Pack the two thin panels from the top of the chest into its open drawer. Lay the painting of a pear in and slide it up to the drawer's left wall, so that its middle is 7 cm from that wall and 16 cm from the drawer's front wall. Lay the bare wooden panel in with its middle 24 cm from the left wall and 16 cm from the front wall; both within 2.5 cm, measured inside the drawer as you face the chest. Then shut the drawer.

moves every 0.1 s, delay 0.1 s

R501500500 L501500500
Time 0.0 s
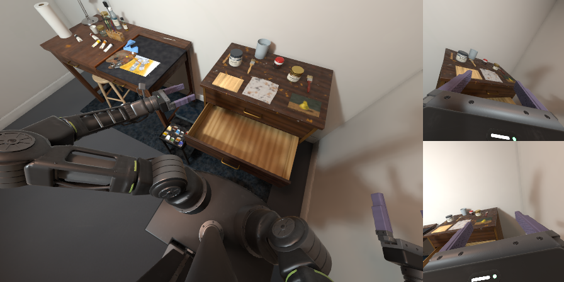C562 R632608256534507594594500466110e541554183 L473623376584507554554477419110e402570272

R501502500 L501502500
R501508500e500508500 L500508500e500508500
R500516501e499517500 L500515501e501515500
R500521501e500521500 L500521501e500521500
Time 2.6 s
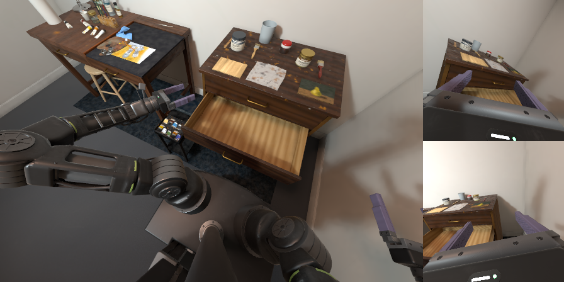C562 R635611257528518594596492474110e547551185 L473623376584507554554477419110e402570272

R519511510479488493500
R521510514478486492500
R525508519477485491500
R528507526476483489500
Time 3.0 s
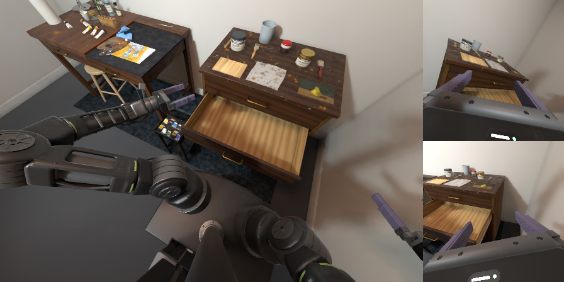C562 R642615262513544589597477497110e560545193 L473623376584507554554477419110e402570272

R529505534477481487500
R530503543478481486500
R529501553480480485500
R526499563482479483500
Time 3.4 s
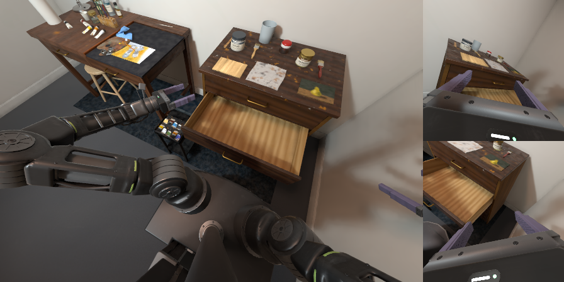C562 R655618276501572570587465534110e577542208 L473623376584507554554477419110e402570271

R522498573485479483500
R515497581488480483500e530511548 L500500500
R508497587492481483500e527515546
R501496589496482484500e523517546
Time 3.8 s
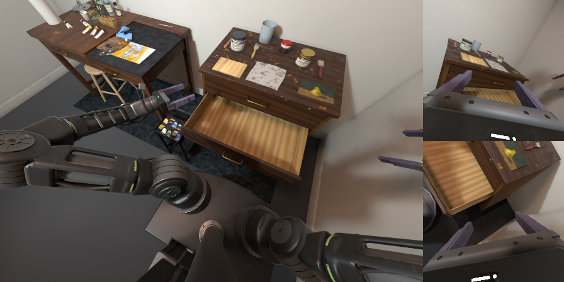C562 R664617308501586551560459569110e592545230 L473623376584507554554477419110e402570271

R493495591499483485500e518519547
R486495588501485487500e514522545
R482495583503487489500e511524542
R479495576505489491500e508524539
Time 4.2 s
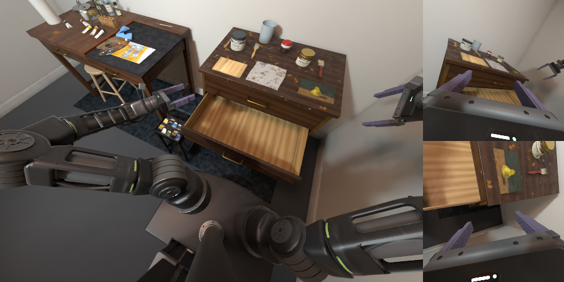C562 R661616347506587548530452583110e601554251 L473623376584507554554477419110e402570271

R478496568506491493500e505524534
R479496559507493495500e502523530
R481497550507495496500e500521526
R484498542507497497500e499519522
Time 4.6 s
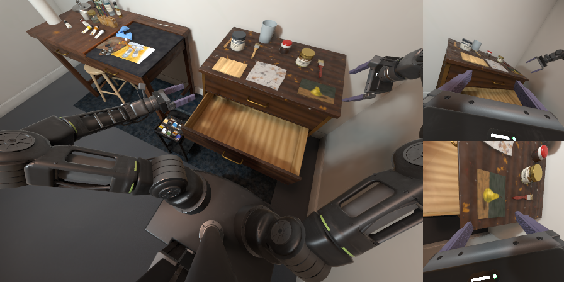C562 R651614378507583555513444582110e603566268 L473623376584507554554477419110e402570271

R487499534506498499500e499517519
R490500526505498500500e499515515
R493501519504499500500e498511511
R495501512e497508507
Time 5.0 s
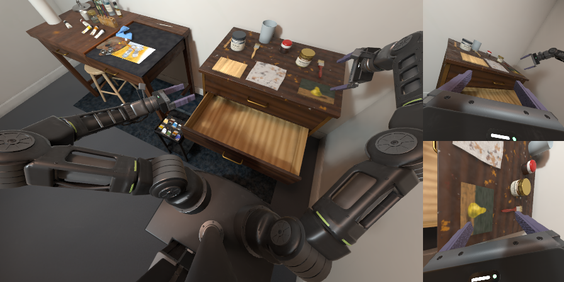C562 R645615394507578562508438578110e602574277 L473623375584507554554477419110e402570271

R497499506502500500500e499504504
Re501501500
R500499499
hold
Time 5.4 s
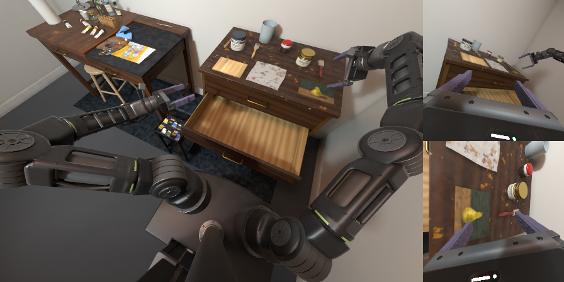C562 R643615397506577564508436576110e602576279 L473623375584507554554477419110e402570271

hold
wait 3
R501499498
hold
R500499498
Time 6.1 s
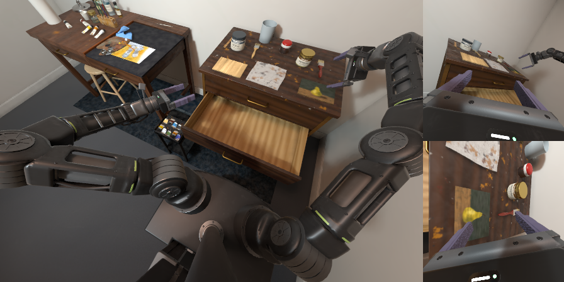C562 R643615397507577564508436576110e602576279 L473623375584507554554477419110e402570271

hold
hold
R500505501500500500460
R500511503500500500460
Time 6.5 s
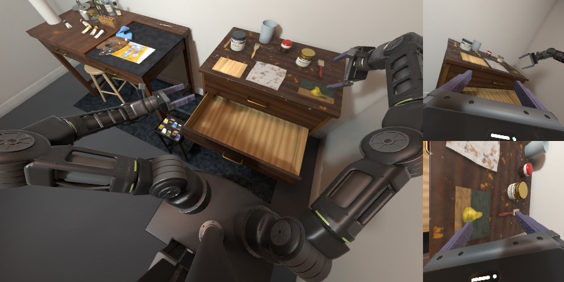C562 R643615397507577564508436576110e602575278 L473623375584507554554477419110e402570271

R500514504500500500460
R501514503
R501514504500500500460
R500515504500500500460
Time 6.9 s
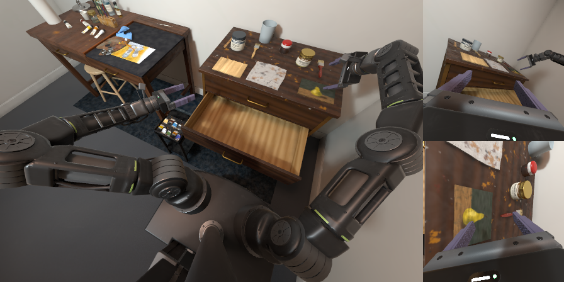C562 R644622399506577564508436576094e603578280 L473623375584507554554477419110e402570271

R500518507500500500460
R501521508500501500460
R500522508500500500464
R501519506501500499500
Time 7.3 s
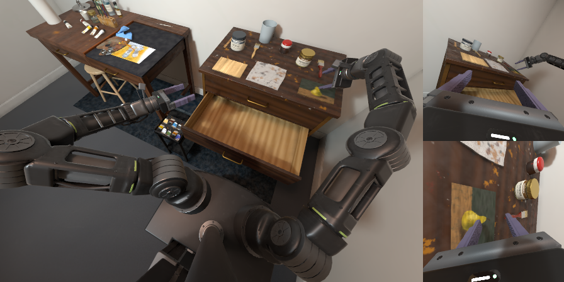C562 R644630403507577563509436577058e602583283 L473623375584507554554477419110e402570271

R501515503
R500511498
R496505490
R491502481
